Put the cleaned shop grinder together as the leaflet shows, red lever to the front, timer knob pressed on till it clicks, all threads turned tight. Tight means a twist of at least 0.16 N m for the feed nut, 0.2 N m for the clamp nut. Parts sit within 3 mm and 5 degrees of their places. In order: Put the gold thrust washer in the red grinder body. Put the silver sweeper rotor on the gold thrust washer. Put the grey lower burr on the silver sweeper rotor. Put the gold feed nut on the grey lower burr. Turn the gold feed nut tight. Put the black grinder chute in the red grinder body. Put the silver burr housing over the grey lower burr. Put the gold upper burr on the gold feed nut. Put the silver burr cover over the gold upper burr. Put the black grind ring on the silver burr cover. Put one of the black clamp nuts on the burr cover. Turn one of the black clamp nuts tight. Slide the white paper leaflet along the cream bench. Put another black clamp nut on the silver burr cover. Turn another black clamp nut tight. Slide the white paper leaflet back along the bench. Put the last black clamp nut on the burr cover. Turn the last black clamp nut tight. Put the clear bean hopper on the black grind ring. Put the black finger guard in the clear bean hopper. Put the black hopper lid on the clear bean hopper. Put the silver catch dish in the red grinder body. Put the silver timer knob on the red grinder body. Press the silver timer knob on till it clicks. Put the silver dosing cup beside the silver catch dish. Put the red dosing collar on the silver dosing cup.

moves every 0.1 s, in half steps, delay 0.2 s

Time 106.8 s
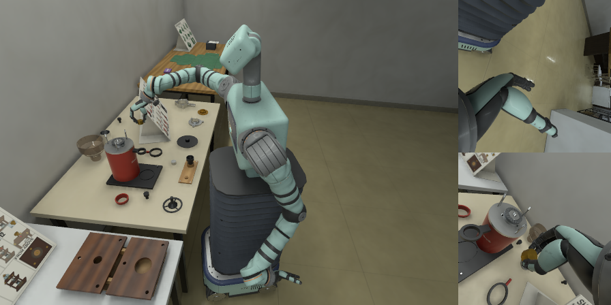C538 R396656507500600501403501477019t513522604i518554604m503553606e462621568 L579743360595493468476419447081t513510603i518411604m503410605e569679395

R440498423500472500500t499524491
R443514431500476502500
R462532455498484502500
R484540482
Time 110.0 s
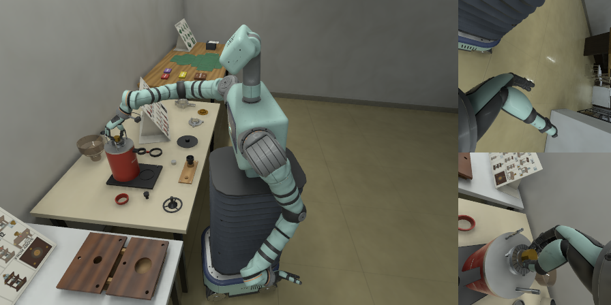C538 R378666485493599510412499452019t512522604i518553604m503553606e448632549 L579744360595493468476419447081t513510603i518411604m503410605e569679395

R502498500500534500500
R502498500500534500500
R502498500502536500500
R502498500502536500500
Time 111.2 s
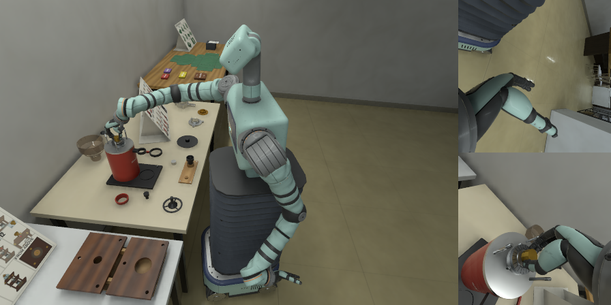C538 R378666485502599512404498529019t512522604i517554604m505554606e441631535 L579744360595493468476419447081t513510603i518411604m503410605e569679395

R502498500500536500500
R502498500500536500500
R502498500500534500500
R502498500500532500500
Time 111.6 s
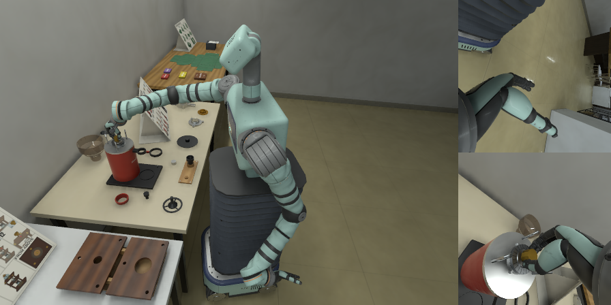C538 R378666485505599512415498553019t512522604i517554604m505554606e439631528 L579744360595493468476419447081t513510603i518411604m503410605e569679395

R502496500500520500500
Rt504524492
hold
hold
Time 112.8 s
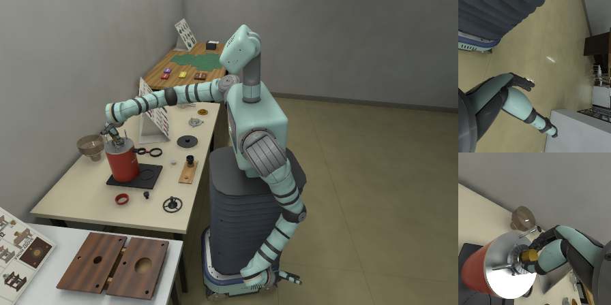C538 R377666485507599511424498565026t512519604i518557605m505557606e437630524 L579744360595493468476419447081t513510603i518411604m503410605e569679395

Rm498506499
Ri500502500
Rt501500500m499499500
hold
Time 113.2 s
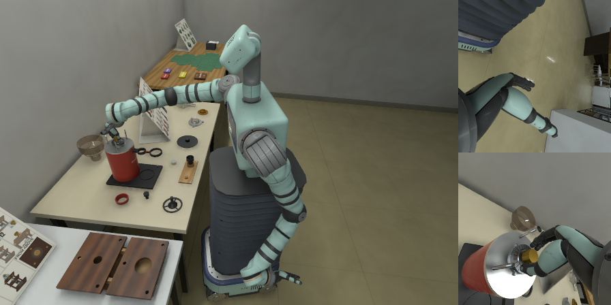C538 R377666485507599511424498565038t512514604i518564606m504565605e437630524 L579744360595493468476419447081t513510603i518411604m503410605e569679395

R504496501496500503500
R504496503491500505500
R505496505487500508500
R507496505487500510500
R506496503491500507500
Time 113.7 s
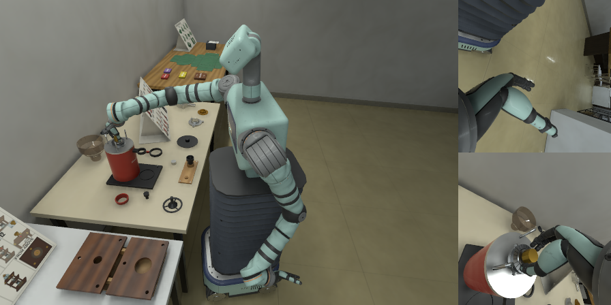C538 R378666485504600506424499565038t513514604i518564605m503565605e438631528 L579744360595493468476419447081t513510603i518411604m503410605e569679395

hold
hold
hold
hold
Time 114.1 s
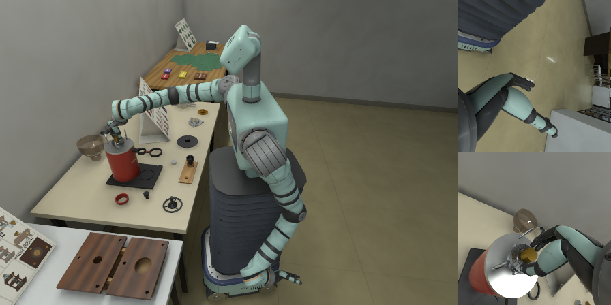C538 R378665486500600501424500565038t513514604i518564605m503565605e439631530 L580744360595493468476419447081t513510603i518411604m503410605e569679395

R481500507
R461502511
R465502513
R474498516
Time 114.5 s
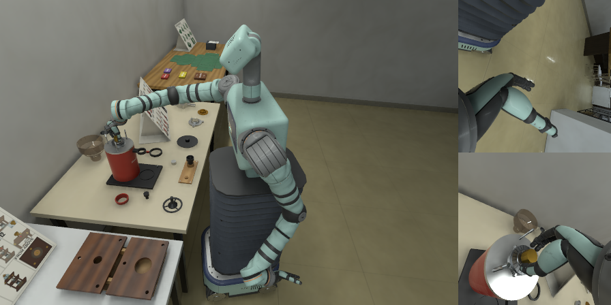C538 R375666486500600501424500565039t513512604i518564605m503565605e439631528 L580744360595493468476419447081t513510603i518411604m503410605e569679395

R483498522t499508500
R494498529t497510500
R506498531t495511499
R518498530t491509499
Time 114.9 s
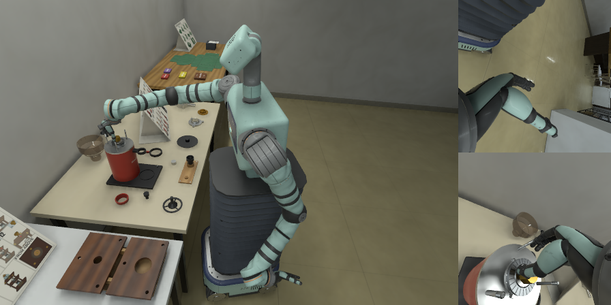C538 R370666489500600501425500566042t518509605i518564605m503565605e439630529 L579744359595493468476419447081t513510603i518411604m503410605e569679395

R529498518
R533500504t489497500
R527500490t493492501
R519498479500500500500t497492501
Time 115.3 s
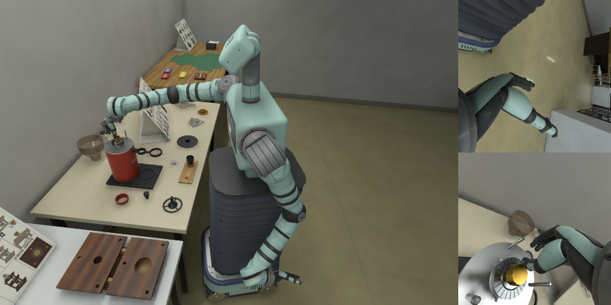C538 R373666494500600500425500566028t512524603i518564605m503565605e441631534 L579743360595493468476419447081t513510603i518411604m503410605e569679395

R507498473t500492501
R496498472t503493501
R487496479t506495501
R478496487t509499501
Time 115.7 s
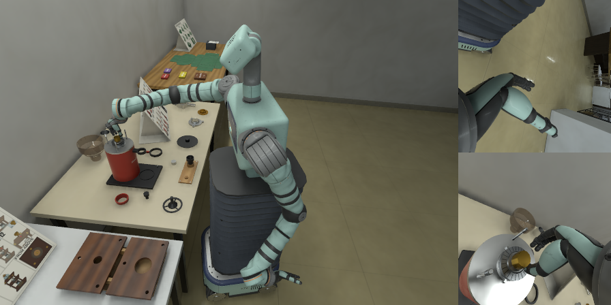C538 R376667489500600500424500566038t504514604i518564605m503565605e440632531 L580744360595493468476419447081t513510603i518411604m503410605e569679395

R476496499t511503500
R475496511t510508500
R483496522t507511500
R492496529t502513499
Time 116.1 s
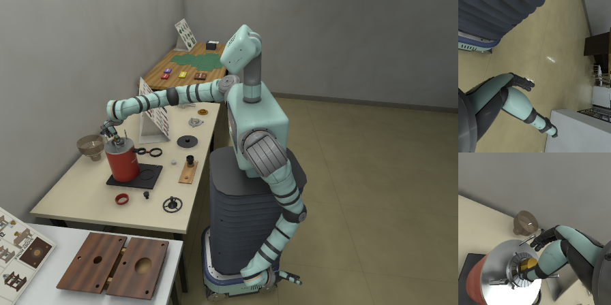C538 R372667487500600500424500565048t512504604i518564605m503565605e439631527 L580744360595493468476419447081t513510603i518411604m503410605e569679395

R506496531t498512499
R518496528t496510499
R527498519t491504500
R531500506t489498501
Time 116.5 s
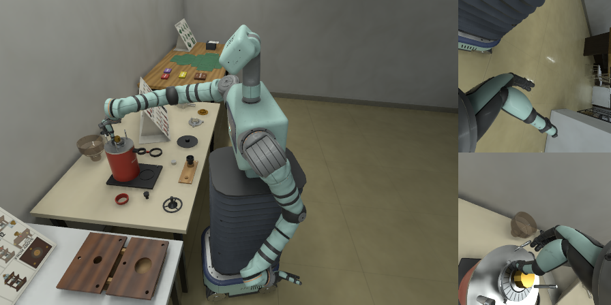C538 R370666491500600500425500566033t524519603i518564605m503565605e440631532 L579744360595493468476419447081t513510603i518411604m503410605e569679395

R529500492t489491502
R521502479t490487502
R510502470t494484502
R498500468t499484502
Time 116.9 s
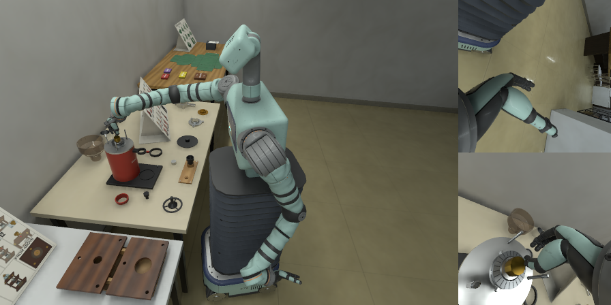C538 R375666493500600500425500566025t511527602i518564605m503565605e441632534 L580743360595493468476419447081t513510603i518411604m503410605e569679395

R487498476t504487502
R478498485t508493501
R476496499t510499501
R477496511t510505501
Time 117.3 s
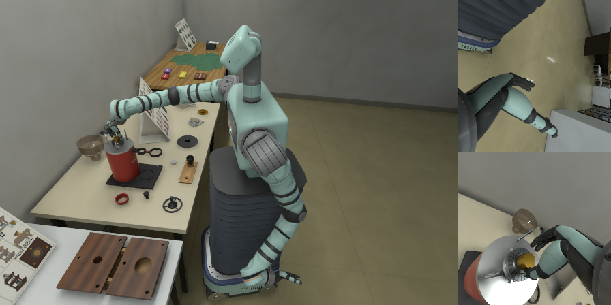C538 R374667487500600501424500565045t504507604i518564605m503565605e439632529 L580744360595493468476419447081t513510603i518411604m503410605e569679395

R483496520t508509501
R492496529t504513500
R506496531t500514500
R518498528t496514499
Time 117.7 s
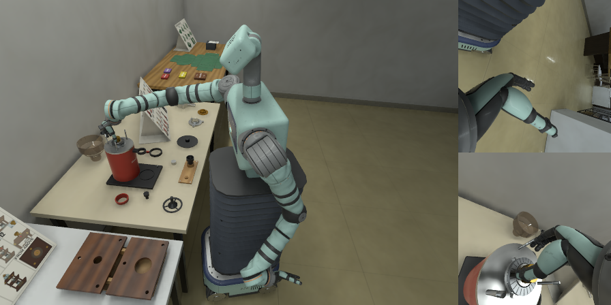C538 R370667489500600500425500566049t518503605i518564605m503565605e439631529 L580744360595493468476419447081t513510603i518411604m503410605e569679395

R525498521t493510500
R532500512t489504500
R532500498t486496501
R526502482t486489502
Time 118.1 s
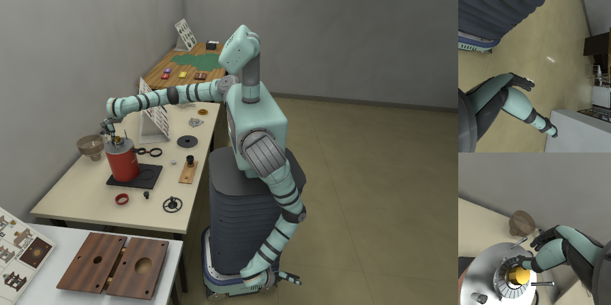C538 R372666493500600500425500566026t527525602i518564605m503565605e441632534 L579744360595493468476419447081t513510603i518411604m503410605e569679395

R512504470t486484502
R500502466t491480503
R488500471t497480502
R479500481t503484502
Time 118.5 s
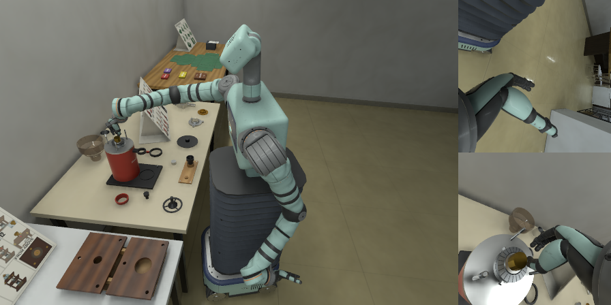C538 R376667491500600500425500566027t505525602i518564605m503565605e440632532 L580743360595493468476419447081t513510603i518411604m503410605e569679395

R475498495t508492502
R475498509t512500502
R483496520t514507502
R492496529t512514501
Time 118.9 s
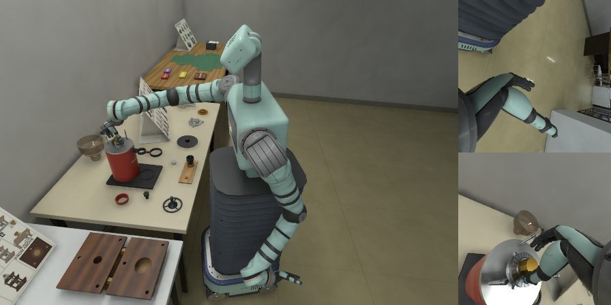C538 R372667487500600500424500565052t502499603i518564605m503565605e439632528 L580744360595493468476419447081t513510603i518411604m503410605e569679395

R502498532t506518500
R512498531t499521500
R521498525t496520500
R528498516t490518500
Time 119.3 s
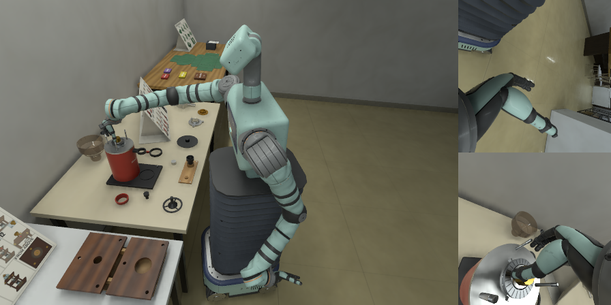C538 R371667490500600500425500566049t525502604i518564605m503565605e440632531 L579744359595493469476419446081t513510603i518411604m503410605e569679395

R531500504t486511500
R527502492t482502501
R518502482t481492503
R507504475t482483505
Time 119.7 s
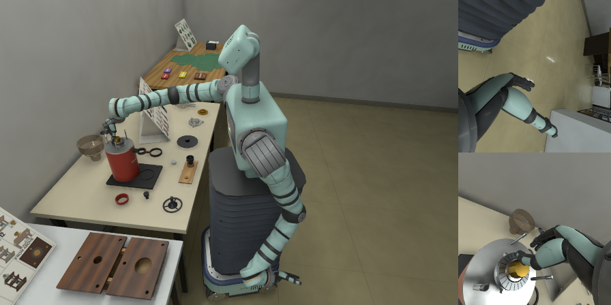C538 R374666492499600500426500567020t529532600i518564605m503565605e441632533 L579744360595493468476419447081t513510603i518411604m503410605e569679395

R505504479t480476505
Rt481470505
Rt484464504
Rt488458504
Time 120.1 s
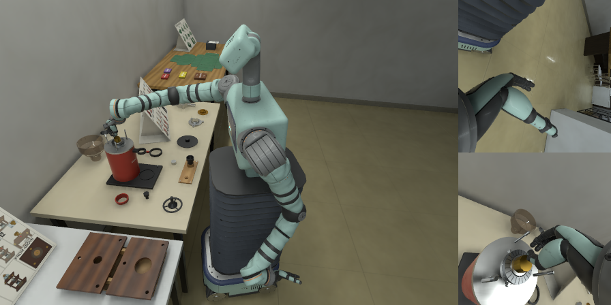C538 R375666489500600500425500566012t513540598i518564605m503565605e440632531 L579743360595493468476419447081t513510603i518411604m503410605e569679395

R509504491t493458502
Rt505475500
Rt512504502
Rt513515503
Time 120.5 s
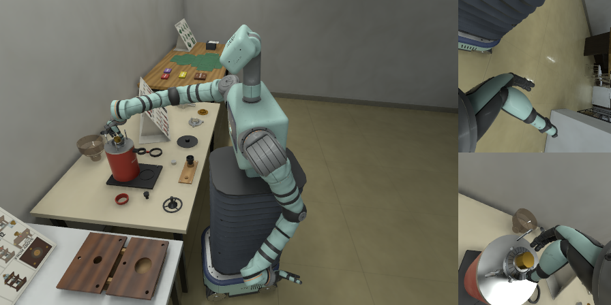C538 R376667488500600500425500566052t497500602i518564605m503565605e440633530 L580744360595493468477419447081t513510603i518411604m503410605e570679395

Rt511517502
hold
Rt503506500
Rt503506500
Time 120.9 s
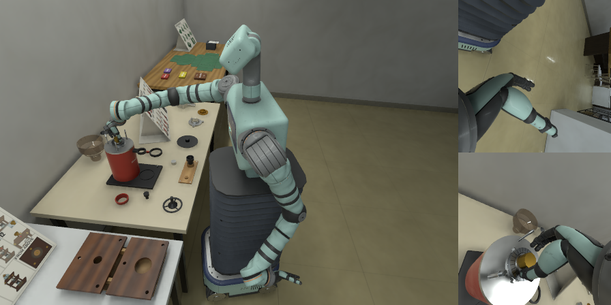C538 R376667488500600500425500566043t510509605i518564605m503565605e440633530 L579744360595493468476419447081t513510603i518411604m503410605e569679395

R490498497t503507500
R479498495
R476496501t504509499
R475498511t503511499
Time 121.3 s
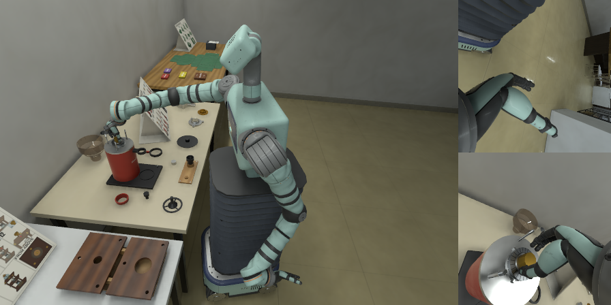C538 R374667487500600500424500566043t511508605i518564605m503565605e439632528 L580744360595493468476419447081t513510603i518411604m503410605e569679395

R483498522t500512499
R494496529t498511499
R506496529t496508499
R517498524t494503500
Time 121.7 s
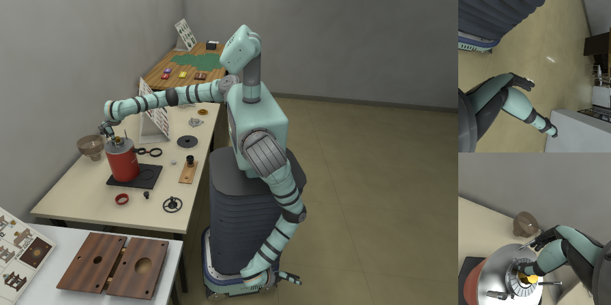C538 R370667489500600500425500566036t518516604i518564605m503565605e439632529 L579744360595493468476419447081t513510603i518411604m503410605e569679395

R526498515t494498500
R529498502t495494501
R525498491t497491501
R519498479t499490501
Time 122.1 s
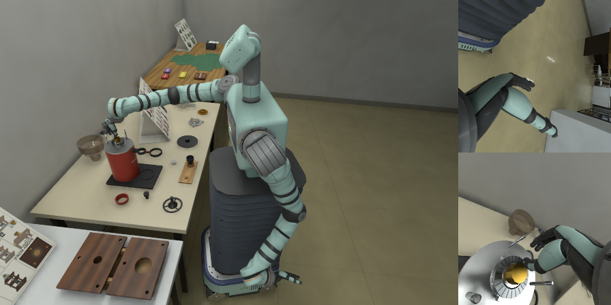C538 R373667494500600500425500566027t512525603i518564605m503565605e441633534 L579743360595493468476419447081t513510603i518411604m503410605e569679395

R509498473t501491501
R498498470t503490501
R489498475t507492501
R479498481t511496501
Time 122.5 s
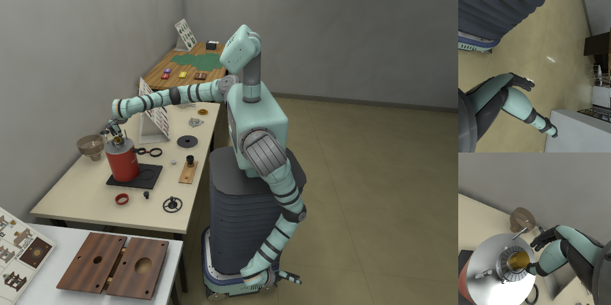C538 R376667490500600500424500566036t505516604i518564605m503565605e440633531 L580743360595493468476419447081t513510603i518411604m503410605e569679395

R473496493t511501501
R473496508t511506501
R483498522t506509500
R496496529t502509500
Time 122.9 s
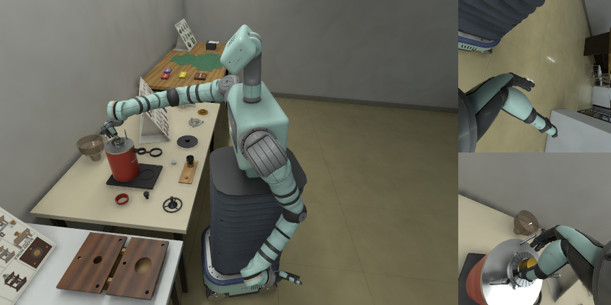C538 R372668487500600501424500566046t514506605i518564605m503565605e439632527 L580744360595493468476419447081t513510603i518411604m503410605e569679395

R508496527t498508500
R517498524t494506500
R526498517t490502500
R531500506t488497500
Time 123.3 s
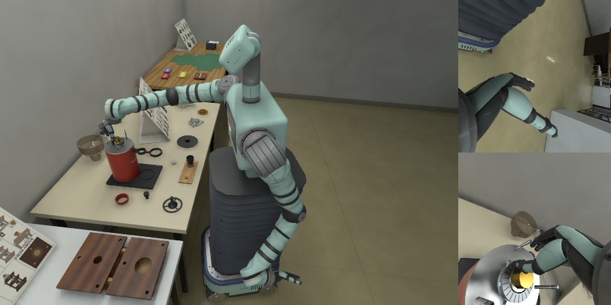C538 R370667492500600500425500566034t525518604i518564605m503565605e440632531 L579744360595493468476419447081t513510603i518411604m503410605e569679395

R531502494t487490501
R526502480t489486502
R512500470t494483502
R500498466t498486501
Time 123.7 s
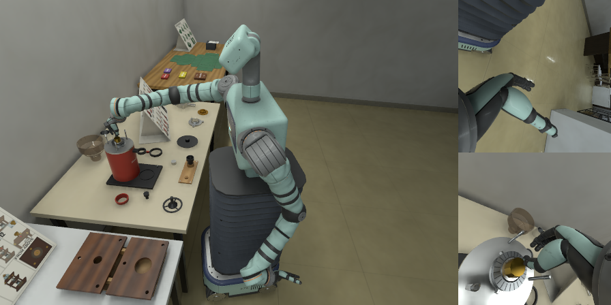C538 R375667493500600500425500566028t512524603i518564605m503565605e441633534 L580743360595493468476419447081t513510603i518411604m503410605e569679395

R488498473t503490500
R480498483t506495500
R475496497t507500501
R477496511t507505501
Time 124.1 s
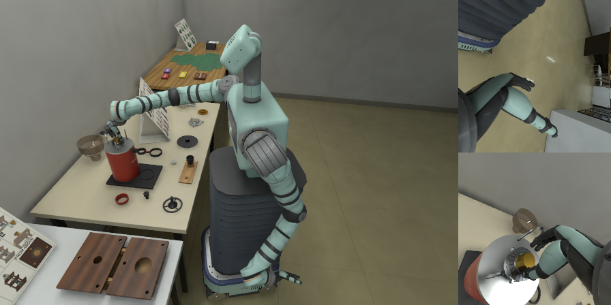C538 R374668487500600501425500566046t505506604i518564605m503565605e439633528 L580744360595493468476419447081t513510603i518411604m503410605e569679395

R487496522t506509501
R493498527t503514500
R504498532t499516500
R515496534t495518499
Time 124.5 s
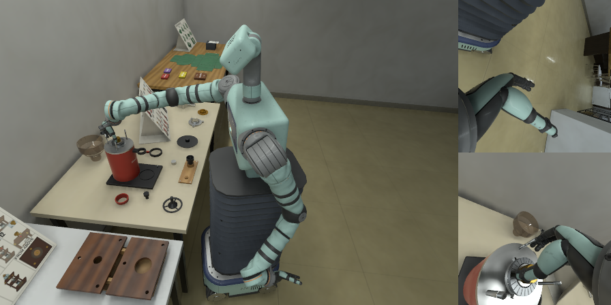C538 R370668489500600500425500566050t518502604i518564605m503565605e439632528 L580744360595493468476419447081t513510603i518411604m503410605e569679395

R526496531t490519499
R536496526t484521499e511498535
R540494511t479520499
R542494497t474518499
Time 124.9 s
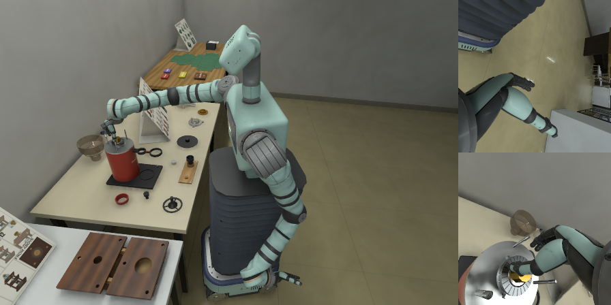C538 R373667491500600500425500566044t533508603i518564605m503565605e441632534 L579744359595493469476419446081t513510603i518411604m503410605e570679395

R530496484t471512499
R511496476t470510499
R500496482t480511497
Rt491505498
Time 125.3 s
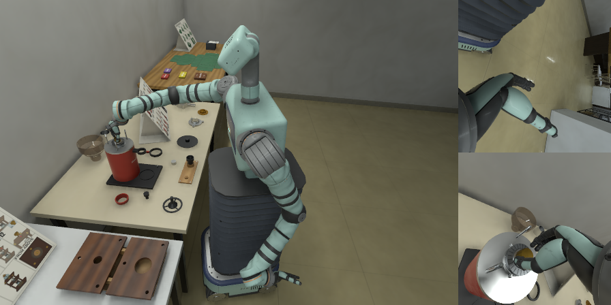C538 R379667488500600501425499566033t514519604i518564605m503565605e440632532 L580744360595493468477419447081t513510603i518411604m503410605e570679395

Rt496501499
Rt501497501
R502496500t504495501
Rt506494502
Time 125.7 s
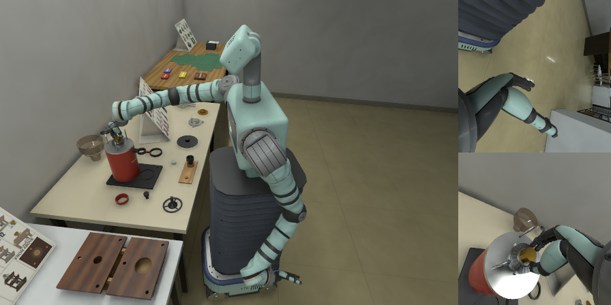C538 R378667486500600501425500566027t500525601i518564605m503565605e440632530 L579744360595493468476419447081t513510603i518411604m503410605e569679395

R502496498500496500500t507494502
R502496498500470500500t508494502
R502498500500438500500t507495501
R502496502498424500500
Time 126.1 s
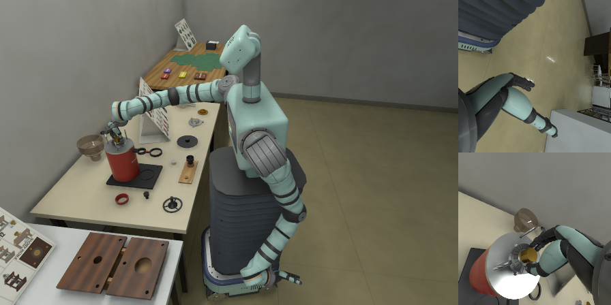C538 R378667485500600501422500562033t507518604i518564605m503565605e440633532 L579744360595493468476419447081t513510603i518411604m503410605e569679395

R504496501498422500500
R504496501498420500500
R502496500498420500500
R502496500498420500500
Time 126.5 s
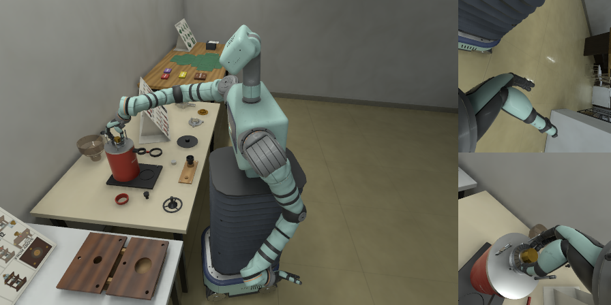C538 R378667485501600501400500510037t513514604i518564605m503565605e446634544 L580744360595493468476419447081t513510603i518411604m503410605e569679395

R502496502498424500500
R500496502498452502500
hold
hold
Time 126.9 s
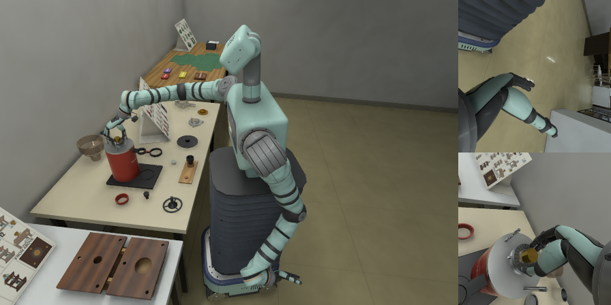C538 R378667485500600501411500455038t513514604i518564605m503565605e449634549 L579744360595493468476419447081t513510603i518411604m503410605e569679395

hold
hold
R502496500500498500500t500502500i500497500m500498500
Rt500508500i500492500m500492500
Rt500512500i500489500m500488500
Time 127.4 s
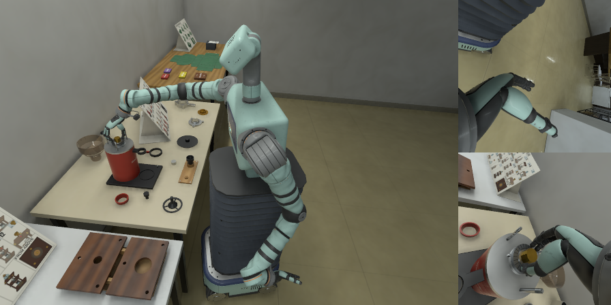C538 R378667485500600500412500452038t513514604i518564605m503565605e449634549 L579744360595493468476419447081t513510603i518411604m503410605e569679395

Rt500504500i500497500m500499500
Rt501515496i500491497m500497498
R502498500t503528489i499483493m500494497
Rt504536482i499477489m500489495
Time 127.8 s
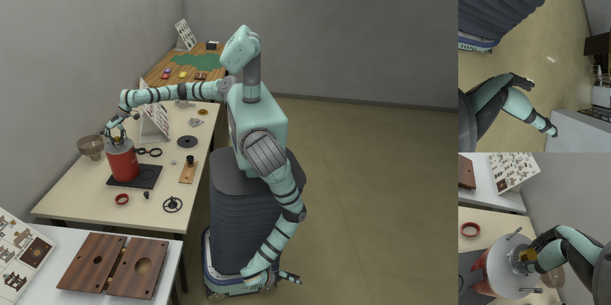C538 R378667485500600500413500451024t513520605i518557606m503558605e449634549 L579744360595493468476419447081t513510603i518411604m503410605e569679395

Rt504534483i499478490
R500496500500506500500t504535482i499476489m501489496
R500496500500538500500i498476490
R500496498500576500500i497477490
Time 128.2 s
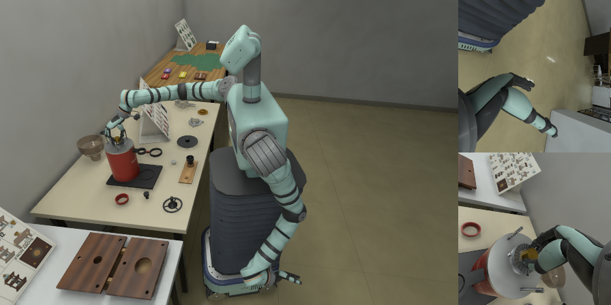C538 R378667485500600500412500452018t513524604i519554604m503555603e449634549 L580744360595493468476419447081t513510603i518411604m503410605e569679395

R500496500500594500500
R500496500502600500500
R500496500502600500500t506533484i497478491
R500496502502598500500
